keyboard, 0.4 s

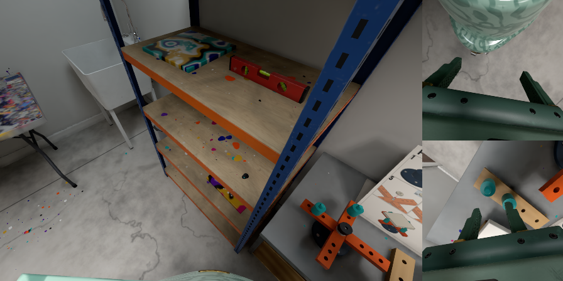R 508 583 -43, 1 100 -2, -12 2 99, 45. L -248 947 -55, 24 97 -10, -37 -1 -93, 110. Base. Camera 1491, 0 75 66, 100 0 0

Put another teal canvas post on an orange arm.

B -8 31 0.0
